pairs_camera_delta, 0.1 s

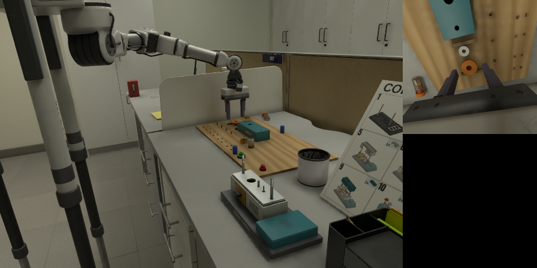R 148 -82 1218, 6 95 31, -94 16 -29, 56. Base. Camera 382, -7 -94 -32

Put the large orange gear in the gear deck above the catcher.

position x=+1 y=+2 z=+5 rotation rx=+0.3 ry=+0.0 rz=-0.2 | base forward=+0 left=+0 turn_left=+0.0
